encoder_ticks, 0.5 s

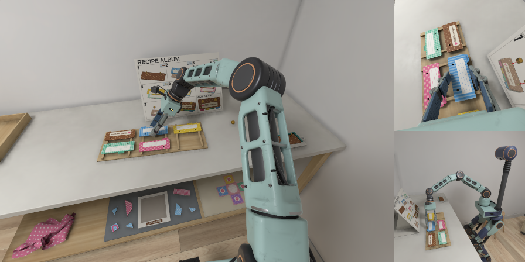R joints 11 55 37 70 6 56 -86, 630 261 41, -4 58 -82, 100 6 0, 55. Torso joints 237. Base. Camera 3 127 579, 73 -7 -68, -10 -99 0
2169,2679,2469,2845,2119,2683,1073,55,237,0,0,2048

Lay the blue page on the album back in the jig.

2170,2655,2473,2831,2123,2714,1089,49,236,0,0,2048
